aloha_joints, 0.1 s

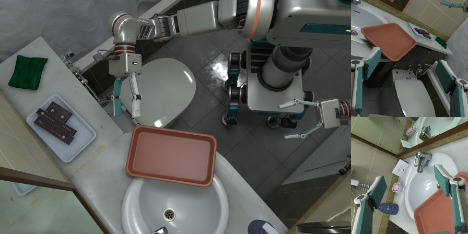R joints -4 57 65 110 -126 96 4, 481 -680 349, 93 7 -37, -21 -72 -66, 87. L joints 30 7 -36 128 -147 76 -13, 438 -128 216, 20 -96 -20, -88 -27 39, 99. Torso joints 238. Camera 762 -509 1230, -30 -2 -95, -6 100 0
[0.515, 0.116, -0.637, 2.230, -2.573, 1.328, -0.224, 0.68, -0.064, 0.996, 1.132, 1.918, -2.204, 1.668, 0.064, 0.61, 0.238]

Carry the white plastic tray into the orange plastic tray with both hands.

[0.502, 0.027, -0.676, 2.160, -2.601, 1.369, -0.127, 0.64, -0.075, 1.048, 1.112, 1.775, -2.236, 1.705, 0.166, 0.55, 0.239]
